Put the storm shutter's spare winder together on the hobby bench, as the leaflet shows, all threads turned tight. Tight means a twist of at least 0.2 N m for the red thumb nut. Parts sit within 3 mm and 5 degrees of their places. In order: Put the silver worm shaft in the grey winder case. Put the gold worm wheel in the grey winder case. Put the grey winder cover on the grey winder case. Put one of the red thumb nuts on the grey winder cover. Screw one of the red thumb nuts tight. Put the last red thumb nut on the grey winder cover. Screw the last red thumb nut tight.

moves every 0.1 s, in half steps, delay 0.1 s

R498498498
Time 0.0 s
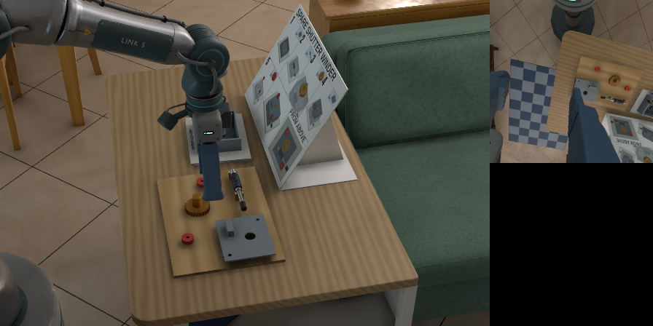C538 R481737549500600500487500599090e400639514

E506510
E521535
E542570
E560602
E571620
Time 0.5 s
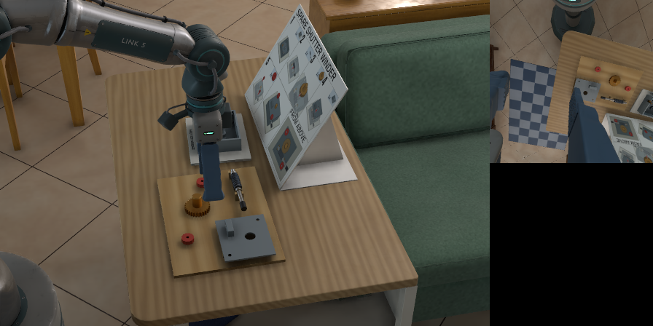C538 R481737549500600499487500599090e400639514

E569617
E556594
hold
hold
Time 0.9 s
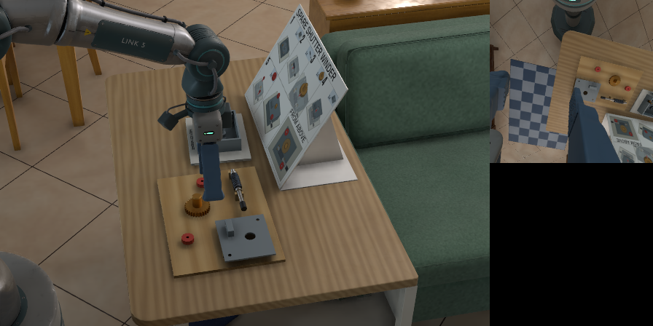C538 R481737549500600499487500599090e400639514

hold
hold
hold
hold
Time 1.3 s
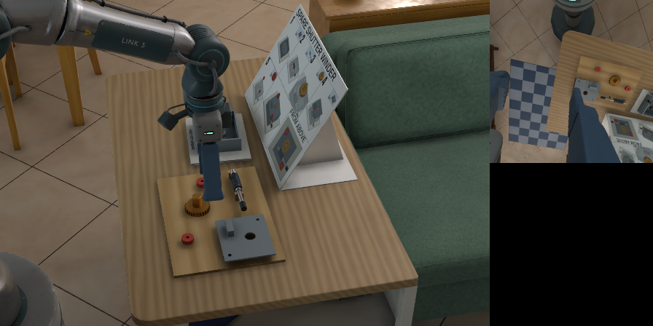C538 R481737549500600499487500599090e400639514

hold
B500502500
B498509500
B495522500
B491537500
B488550500
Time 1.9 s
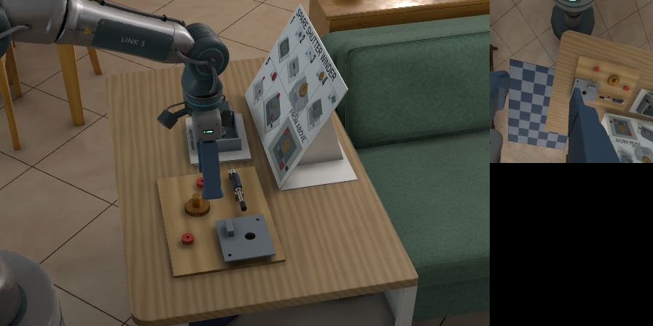C538 R480737551500600500487500599090e398639518

R495498507 B486558501
B485563501
B485563501
B486560500
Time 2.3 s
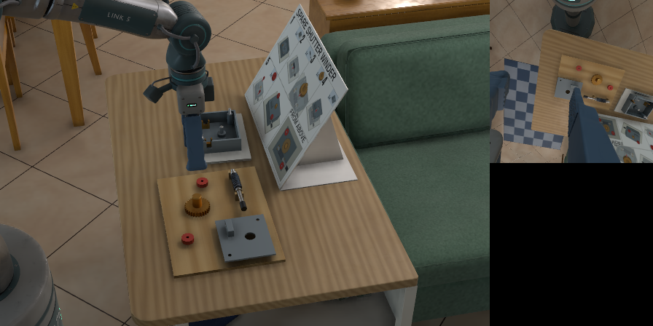C538 R471737573500600500486500599090e390639539

B488553500
B490543500
B493529500
B497514500
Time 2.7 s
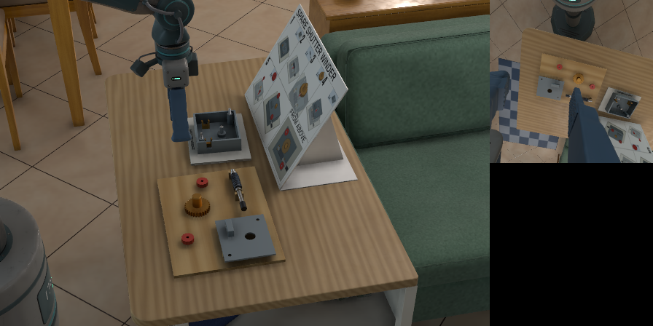C538 R463737595500600499486501599090e382639559

hold
hold
hold
hold
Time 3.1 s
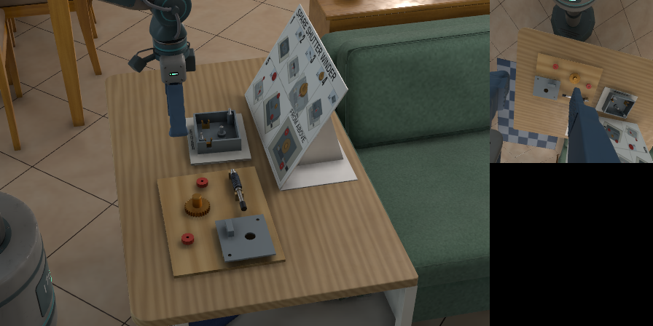C538 R463737597500600500487500599090e381639563

hold
hold
hold
R522504501500506500460
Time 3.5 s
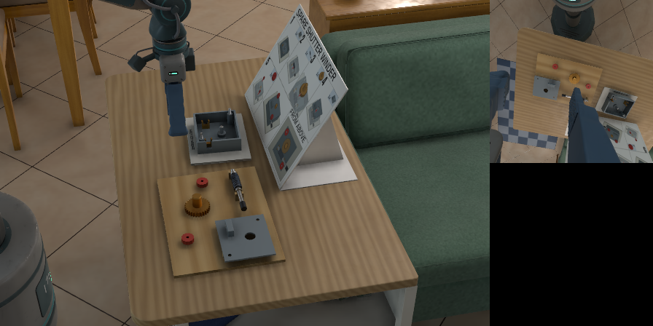C538 R462737597500600499487501599090e381639563

R546514506502514500460
R565536508504534500460
R570552509506556499460
R564566508508572498461
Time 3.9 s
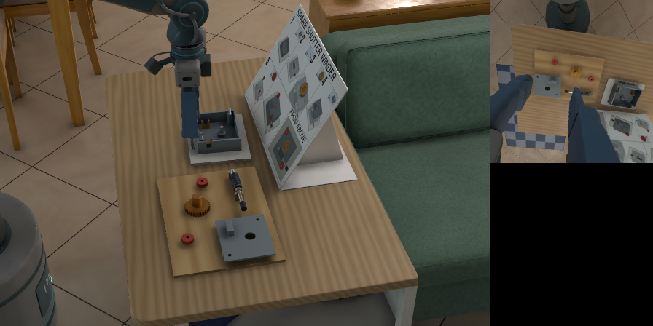C538 R472742599499600501502499600051e389641565

R557572509510578495500
R551578507509582494500
R546580504508582493500
R540584503509582491500
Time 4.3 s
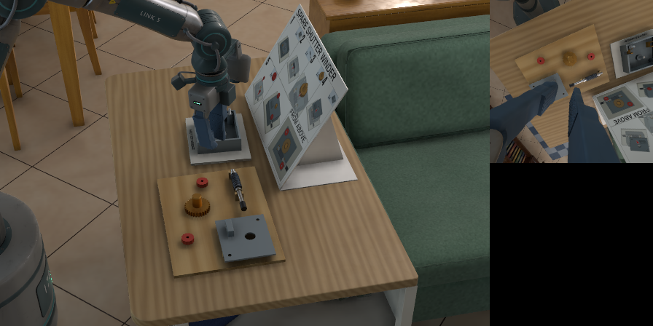C538 R484757601503600506553493584025e402647568

R537586503507582490500
R534590503506580489500
R530592503504576491500
R524592502504560493500
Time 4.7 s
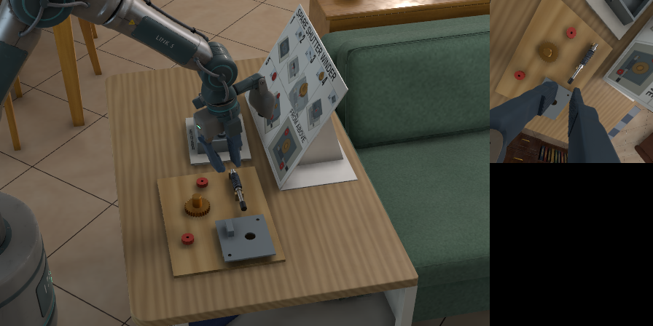C538 R492775602512599506589486543025e411653572

R519586501502542494500
R514574502
R510556502499508496500
R504530499
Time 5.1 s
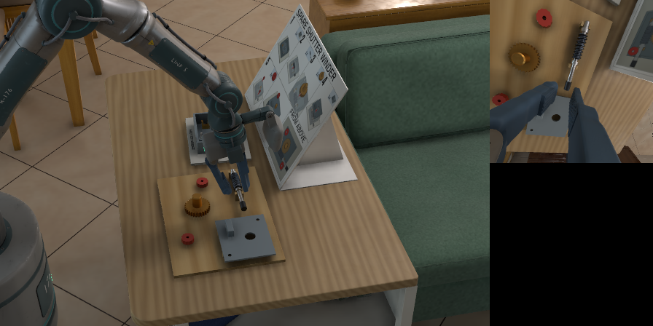C538 R496791602516599503597484519025e421661576

R498510498500500498500
hold
hold
hold
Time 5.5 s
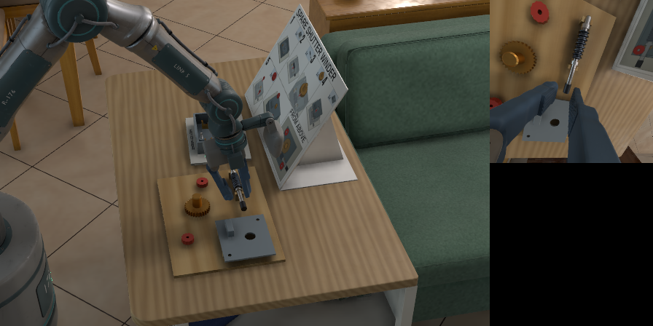C538 R497794602517598503597483519025e423663577

hold
hold
R496494497
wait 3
R502510498
R505522495498500502500
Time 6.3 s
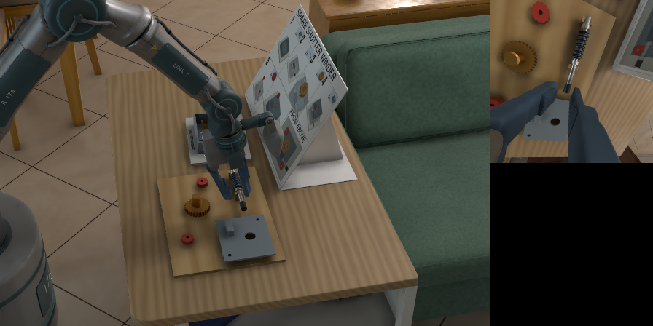C538 R496794602517598503597483519025e422663577

R507534495
R506538499
R504534501
R502528500
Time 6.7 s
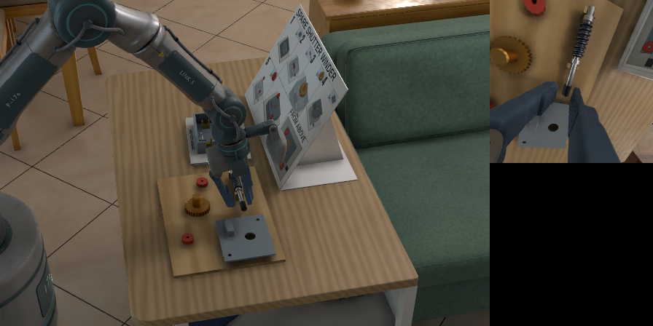C538 R498800602516599502597484519025e426667578

R500518498500500498500
R498512498
R498506498
R496500499
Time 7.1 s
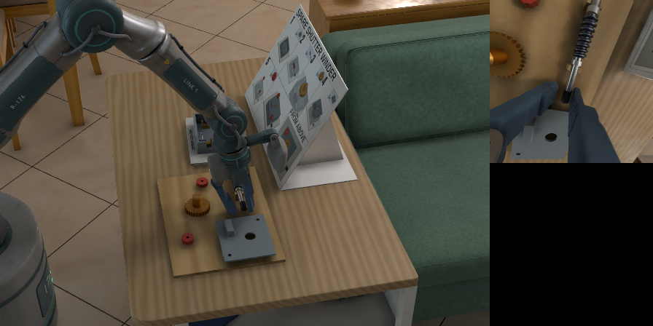C538 R498805602517599502597483519025e429670579

R496498499
hold
R498498498
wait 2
R498496498500500500475
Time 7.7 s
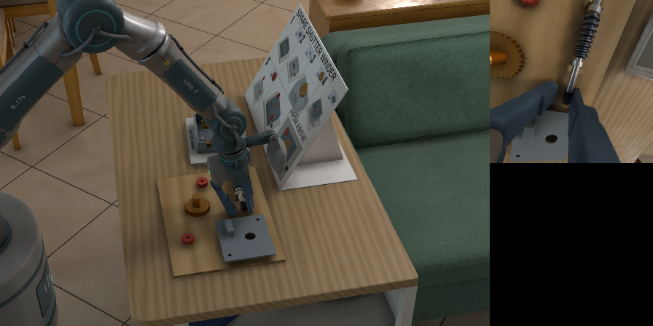C538 R498805602517599502597483519025e429670579

hold
hold
R498498500
hold
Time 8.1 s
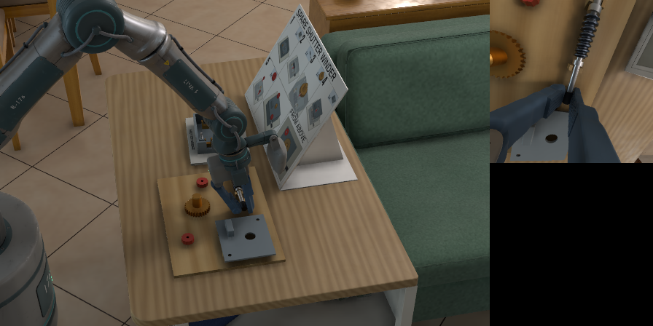C538 R498805602517599502597483519012e429670579

hold
R498490500
R498476500
R495452505
R491428515
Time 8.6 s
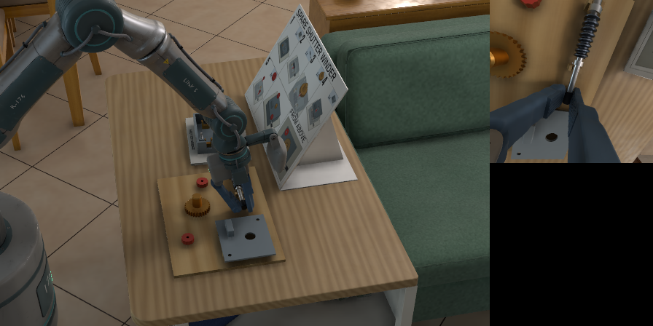C538 R498803602517599502597483519012e427667579

R483420535
R472430562500502500500
R464450583500504500500
R460466594502506500500
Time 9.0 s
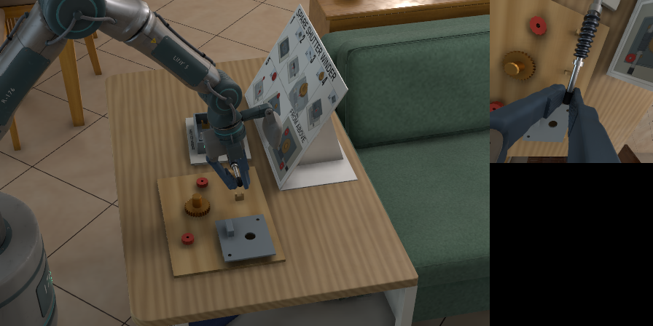C538 R495790609517599502597483519012e420662580

R458478596
R455486598502504502500
R456496596502504502500
R457504596502504500500
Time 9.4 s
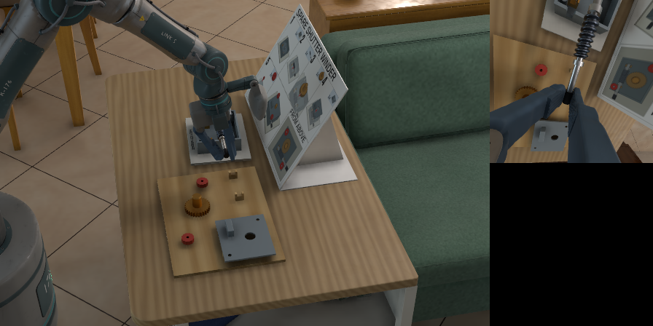C538 R487785628517599501597483515012e414661588

R459516587502504500500
R463524578
R472530559
R483534538
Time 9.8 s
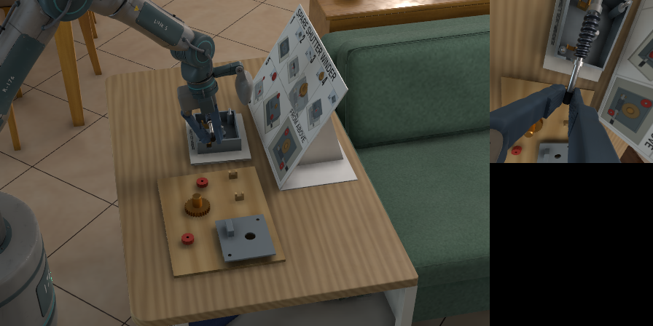C538 R479789648517599501598483513012e412666601

R490528517
R496514503
hold
hold
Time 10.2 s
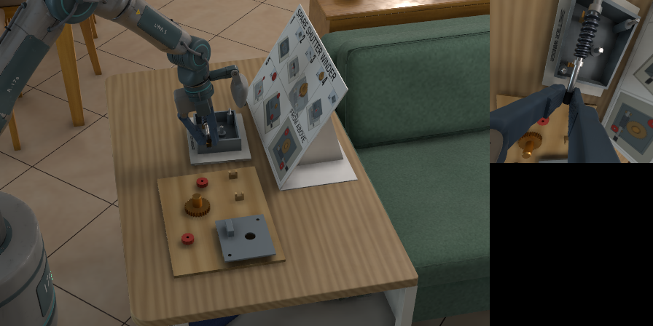C538 R477795652517599501598483513012e413668603

hold
R500504498
R501512496500502498500
R501518496
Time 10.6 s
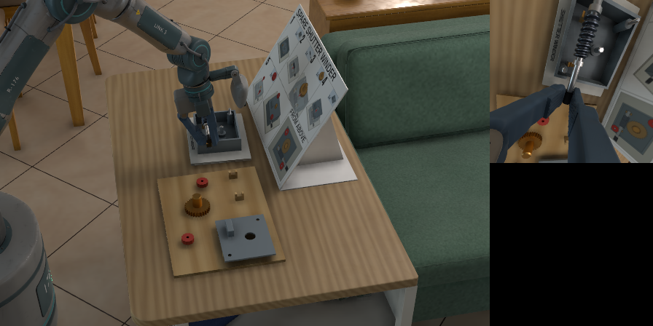C538 R478795652517599501598483513012e414669603

R498516498500500500500
R498514500
R498514498
R498514498
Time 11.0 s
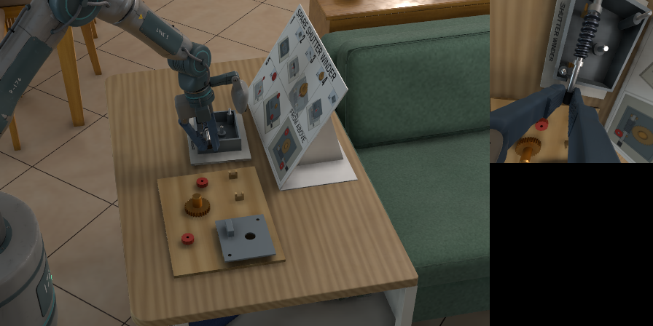C538 R478799652517599500598483512012e415671604

R498516498
R498514498
R498514498
R498508498
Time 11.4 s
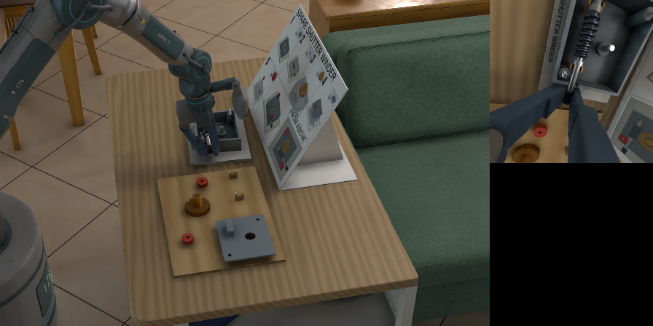C538 R478803652517599500598483512012e416673605

R498506498
hold
hold
hold
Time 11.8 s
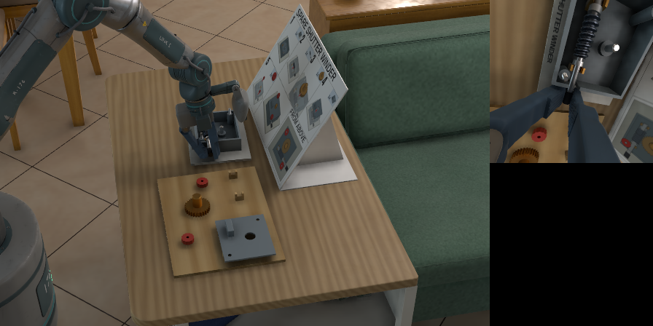C538 R478804652517599501598483512012e417674606

R498498498500500500515
hold
hold
hold
hold
